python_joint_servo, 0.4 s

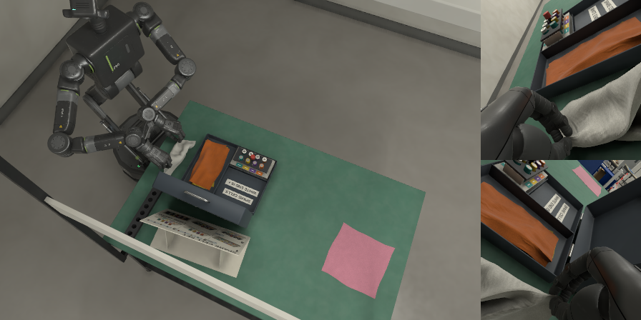R joints 65 56 -72 107 47 -60 43, 522 -235 911, 6 -2 -100, 97 22 5, 0, tips 16 42 122, 23 55 125, 6 54 124, -10 43 56, -22 41 51. L joints 64 -4 -91 86 22 -108 116, 446 -77 842, 14 2 -99, -85 -52 -13, 0, tips 16 -42 122, 23 -56 124, 6 -54 124, -10 -43 56, -22 -41 51. Torso joints 312. Base. Camera 1309 -639 2564, -28 35 -90, 79 61 -1
right.servo_j([1.127, 0.971, -1.253, 1.875, 0.812, -1.050, 0.754])
right.gripper.move(0.000)
right.move_thumb(0.016, 0.042, 0.122)
right.move_index(0.023, 0.055, 0.125)
right.move_middle(0.006, 0.054, 0.124)
right.move_ring(-0.010, 0.043, 0.056)
right.move_little(-0.022, 0.041, 0.051)
left.servo_j([1.110, -0.067, -1.594, 1.494, 0.377, -1.889, 2.028])
left.gripper.move(0.000)
left.move_thumb(0.016, -0.042, 0.122)
left.move_index(0.023, -0.056, 0.124)
left.move_middle(0.006, -0.054, 0.124)
left.move_ring(-0.010, -0.043, 0.056)
left.move_little(-0.022, -0.041, 0.051)
torso.move(0.312)
base.move(0.000, 0.000, 0.000)

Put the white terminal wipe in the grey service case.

right.move_thumb(0.016, 0.047, 0.120)
right.move_index(0.022, 0.052, 0.123)
right.move_middle(0.006, 0.052, 0.123)
right.move_ring(-0.010, 0.043, 0.055)
right.move_little(-0.021, 0.041, 0.051)
left.servo_j([1.114, -0.060, -1.590, 1.505, 0.380, -1.885, 2.019])
left.move_thumb(0.016, -0.047, 0.120)
left.move_index(0.023, -0.053, 0.123)
left.move_middle(0.006, -0.051, 0.122)
